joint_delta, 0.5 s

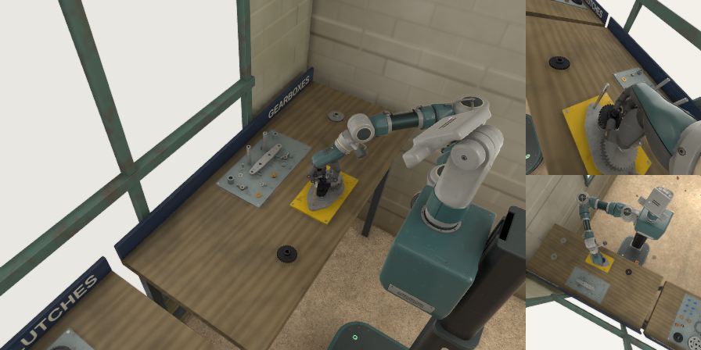R joints 73 86 -83 125 93 -45 3, 413 -213 85, -12 17 -98, 81 59 0, 10, tips 18 29 107, 18 63 108, 7 45 62, -10 43 56, -22 42 51. Torso joints 647. Base. Camera 64 644 1091, 39 -56 -73, -82 -57 0

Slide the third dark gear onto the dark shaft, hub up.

R488496493494490515498499t500499500i500501500r500500500l500500500 B500500500
